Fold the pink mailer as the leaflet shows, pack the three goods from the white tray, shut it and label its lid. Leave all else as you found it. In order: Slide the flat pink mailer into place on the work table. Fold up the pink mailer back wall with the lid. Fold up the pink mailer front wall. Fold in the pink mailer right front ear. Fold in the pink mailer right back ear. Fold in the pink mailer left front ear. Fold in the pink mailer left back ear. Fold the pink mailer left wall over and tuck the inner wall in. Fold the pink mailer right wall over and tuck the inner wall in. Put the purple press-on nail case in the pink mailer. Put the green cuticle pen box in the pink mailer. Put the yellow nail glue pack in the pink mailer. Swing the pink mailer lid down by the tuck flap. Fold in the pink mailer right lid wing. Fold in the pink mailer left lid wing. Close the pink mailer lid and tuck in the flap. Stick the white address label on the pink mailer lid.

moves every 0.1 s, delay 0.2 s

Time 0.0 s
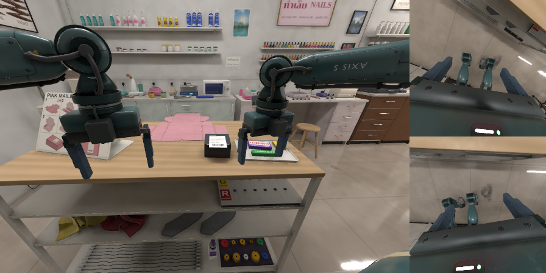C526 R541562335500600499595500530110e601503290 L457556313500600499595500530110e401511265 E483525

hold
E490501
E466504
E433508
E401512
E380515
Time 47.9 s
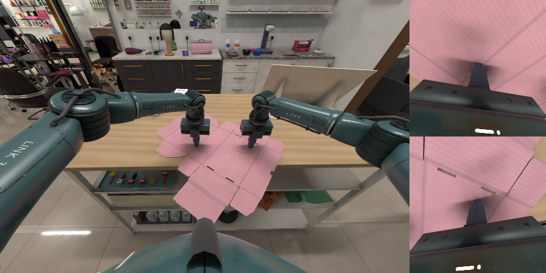C541 R552618361500600501600500501000e597556301 L494619365500600505600500491000e442545312 E500541

R498504480 L508502516510511498500
R497504480 L508502515509508497500
R496504483 L508502515509507497500
R496504486499500500500 L509502516510506497500
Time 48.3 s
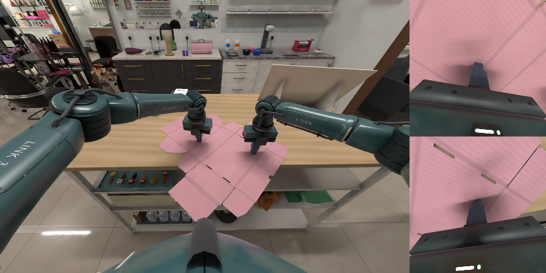C541 R552618352500600501600500500000e604556297 L497619372505598519596500472000e442545312 E500541

R497504491 L514502519512504496500
L519502521514503495500
L521502519512503495500
L518502513509502496500
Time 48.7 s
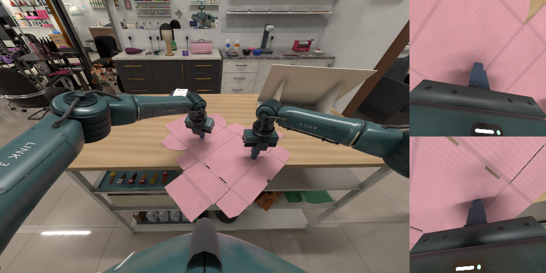C541 R551618346500600501600500500000e606556295 L501618378512594532593501464000e442546312 E500541

L511502507506501497500
hold
L502503501
hold
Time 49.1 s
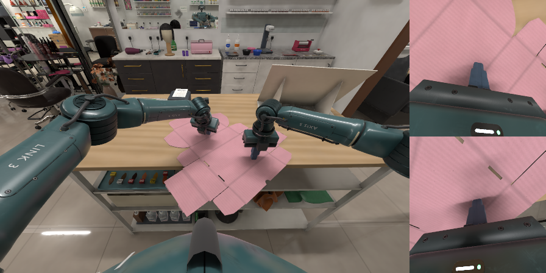C541 R551618346500600500600500500000e606556295 L507618384518588545592501461000e445547312 E500541

R500501500 L501500500
R501489502 L500489498498499500500
R504477507501500500500 L497477494496497500500
R511478524504501500500 L489478482492494501500
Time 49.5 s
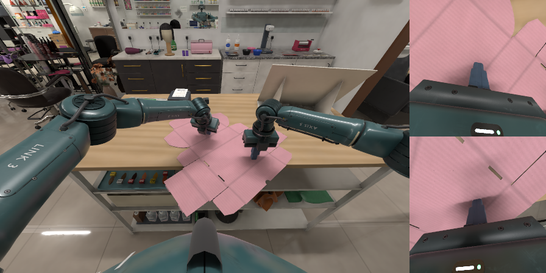C542 R551618346501600500600499500000e606556295 L508618383518588545592501461000e445547311 E500541

R519488540506502500500 L483491470487490502500
R524496548507502500500 L481499466485488503500
R525499549508501500500 L481501464485488503500
R524501548508501500500 L481501463485488503500
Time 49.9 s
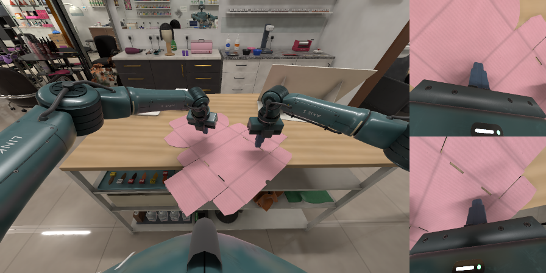C542 R557611358500600506600500498000e605553296 L502611374512593534596498472000e440541311 E500541

R521503544507502499500 L482502464485488503500
R514511530505501499500 L482504464484488503500
R507518514503500500500 L483505466485489503500e488497497
R503518505 L488512476490493502500e494501499
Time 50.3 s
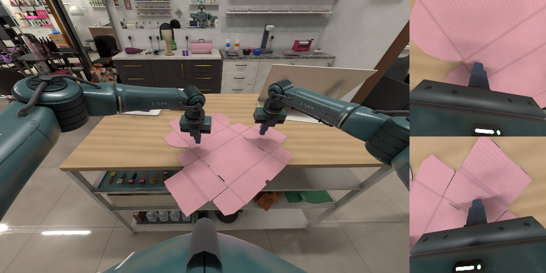C542 R567612378501599516600499496000e599553300 L494611358503599514599498490000e434538310 E500541

R500514502 L494518487494496501500
R499508500 L498519495
L499514499
L500508500
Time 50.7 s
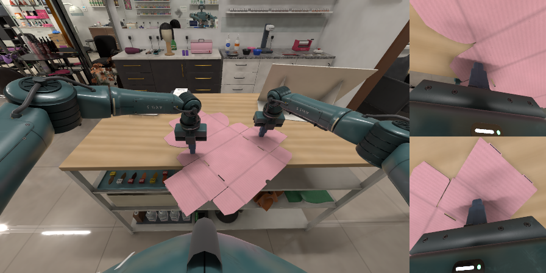C542 R568618380501598517600500496000e596556301 L490616350500600500600500500000e431538310 E500541

hold
hold
R501504492495499500500 L497504506
R503504484491498500500 L495504512
R505504477488497500500 L493504518
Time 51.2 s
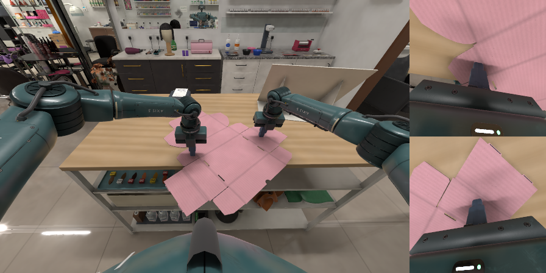C541 R568618380501598518600500496000e597556301 L490619350500600500600500500000e431540310 E500541

R505504471487497500500 L493504521
R504504469491498500500 L494503522
R503504469 L496503522
R501504469 L499503520
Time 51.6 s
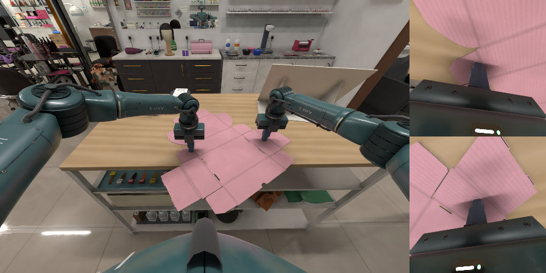C541 R570618371500600503600500500000e598555300 L488619356500600499600500500000e433542310 E500541

R500504469 L500503518502502500500
R497504469 L501503517505505500500
R494504470499500500500 L501503514506507500500
R488504477 L501502513507508500500
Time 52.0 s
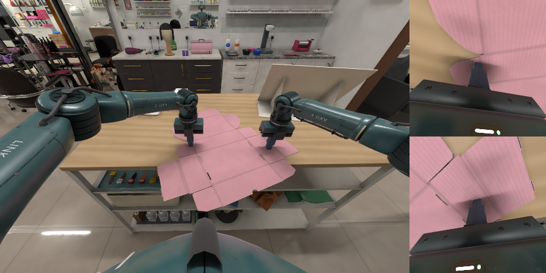C542 R570618358500600501600500501000e609555293 L487619364500600500600500499000e438544311 E500541

R483504485 L501502513507508500500
R481504491 L499502514507508499500
R481504494 L498502515508508498500
L497502515508508498500
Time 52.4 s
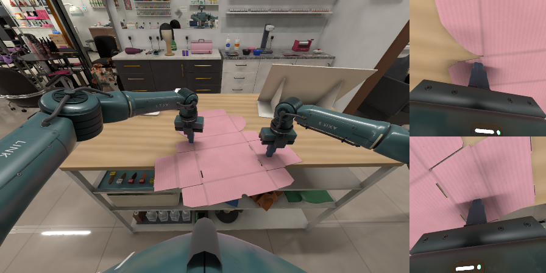C541 R566618348501600501600499500000e613556290 L487618370501600509599500488000e438544311 E500541

R494504499 L497502516507508499500
L494502517508505499500
L492502517508502499500
L494502512505500499500
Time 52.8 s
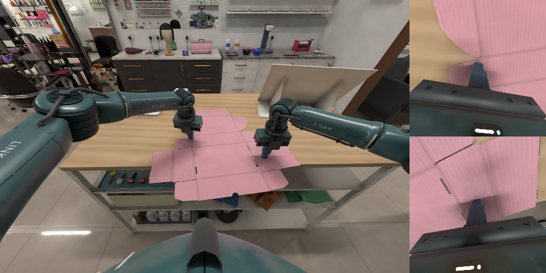C541 R562618347501600500600499501000e611556291 L487618376505598520597500475000e436545311 E500541

hold
hold
hold
R501490501 L499491500
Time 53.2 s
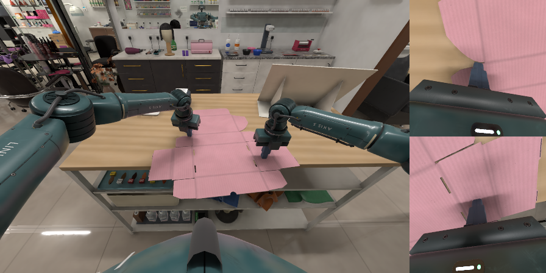C541 R561618347500600500600500501000e611556291 L485618380507596526597500474000e434545311 E500541

R505479502 L500480497498499501500
R519480505 L501478489494495501500
R531494506 L500487482491492501500
R524508505 L500500480489491502500
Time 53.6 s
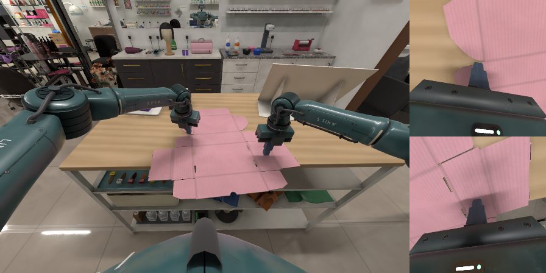C542 R563612347500600500600500501000e612554290 L485613378506597524597500476000e434542310 E500541

R511516503 L499509482489491502500
R503517501 L499514488493494501500
R500514500 L500516495
R499507500 L500515499
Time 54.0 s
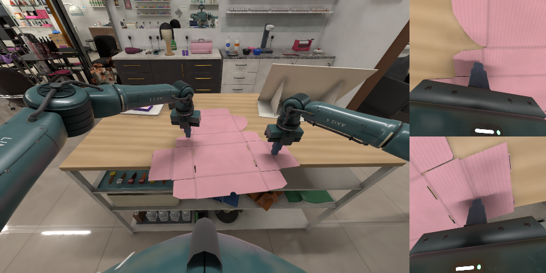C542 R572616349500600500600500501000e615554288 L484613371501599510599500489000e435541310 E500541

L500512500500500500500
hold
hold
R499503497 L502503504502502500500
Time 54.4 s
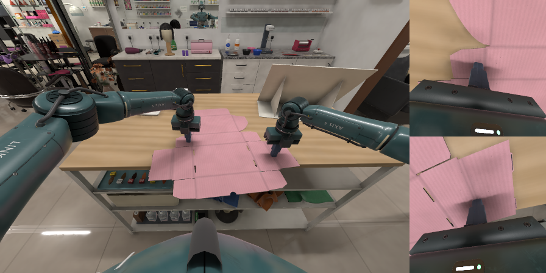C542 R572618349501600500600499501000e615556288 L484619370501600509599500489000e436544311 E500541

R498503494 L503502509504505500500
R495504492 L501502513506508499500
R492504493e501499499 L499502516508509498500
R491504494e499499501 L497502515507508499500
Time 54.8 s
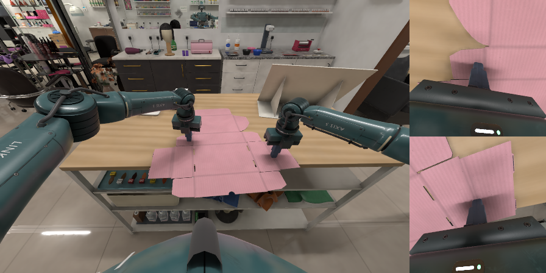C541 R572618348500600501600500501000e615556287 L485618372502599513599500484000e436544311 E500541

R492504496e499499501 L497502512506505499500
hold
L499502503501501500500
hold
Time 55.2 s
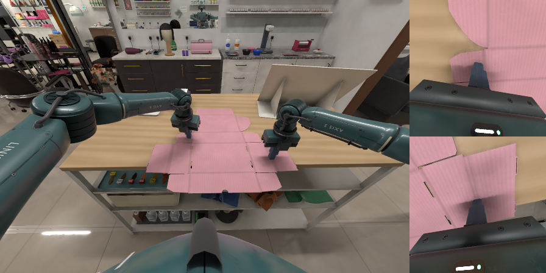C541 R569618346501600501600499500000e615555287 L484618377506597522597500475000e434545311 E500541

hold
R499484499 L499483501
R499468499 L499467501
R499473500 L500472500
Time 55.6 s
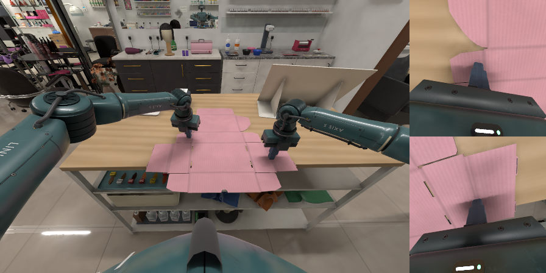C542 R569618346501600500600499501000e615555287 L484618377506598521597500474000e434545311 E500541

R500490499
hold
hold
R499500500
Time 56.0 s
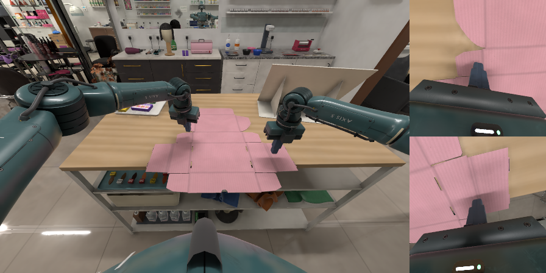C542 R568609345501600500600499501000e616551287 L484609377506597522597500474000e433540310 E500541

B507495500
L500500500 B520487501
B533479502
B542474502
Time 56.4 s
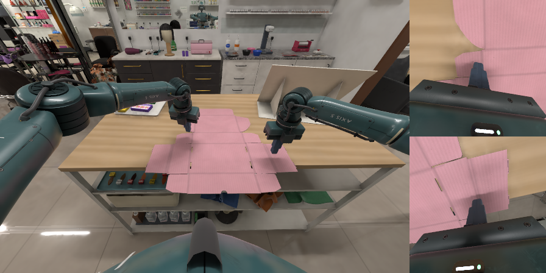C541 R569608346501600500600499501000e616551287 L484609378506597522597500474000e433540310 E500541

B545472502
B543473503
B536477502
R500500500 B525484501
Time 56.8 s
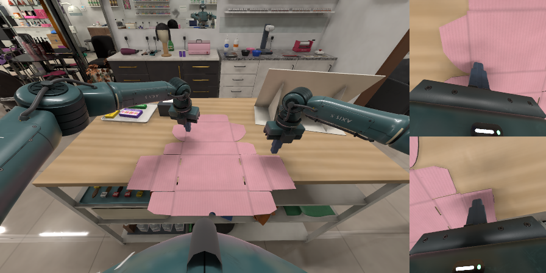C542 R568609345500600500600500501000e614551284 L484609377506597522597500474000e431540308 E500541

B511493501
hold
hold
hold
